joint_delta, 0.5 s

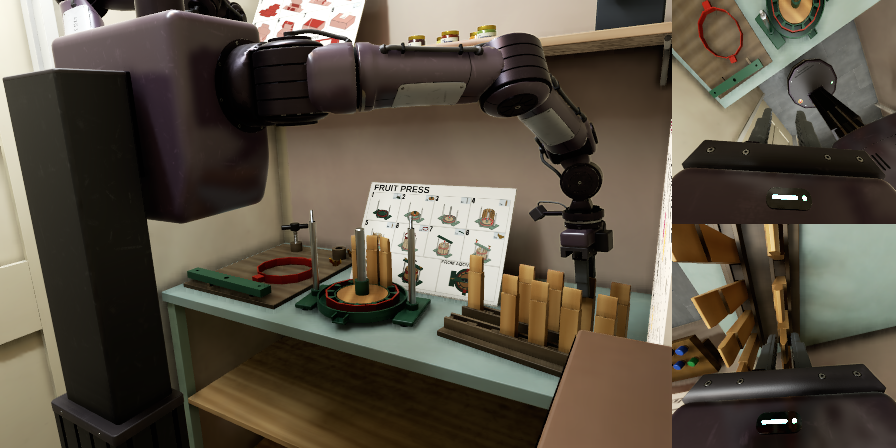R joints 92 54 -123 53 -66 13 14, 519 -552 139, -2 -10 -99, 98 -20 0, 20. L joints 158 39 -115 127 -76 53 135, 332 135 480, 0 0 -100, -63 -78 0, 34. Torso joints 854. Base. Camera -444 -628 495, 81 54 -23, 54 -84 -5

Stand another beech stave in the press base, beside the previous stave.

R498496499494500504498480 L500499500499500500500500 B500500500
